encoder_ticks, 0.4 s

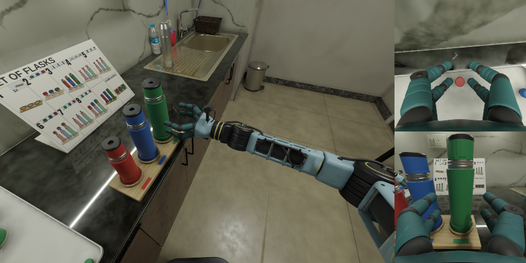R joints 56 39 -76 100 6 8 146, 538 60 995, 42 91 0, 91 -42 0, 82, tips 19 -49 131, 19 49 131, -19 48 131, -19 -49 131. L joints 120 121 -117 85 -122 61 -57, 273 773 880, 26 46 -85, 87 -49 0, 29, tips 19 23 131, 19 -22 131, -19 -22 131, -19 22 131. Torso joints 667. Base. Camera 132 0 1366, 68 -2 -74, -3 -100 0
2682,2489,1179,3180,2121,2138,3709,82,19,-49,131,19,49,131,-19,48,131,-19,-49,131,3411,3424,721,3014,663,2738,1403,29,19,23,131,19,-22,131,-19,-22,131,-19,22,131,667,0,0,2048

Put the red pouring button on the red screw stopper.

2682,2489,1179,3180,2121,2137,3709,82,19,-49,131,19,50,131,-19,49,131,-19,-49,131,3411,3424,721,3015,663,2738,1403,15,19,15,131,19,-14,131,-19,-14,131,-19,14,131,667,0,0,2048
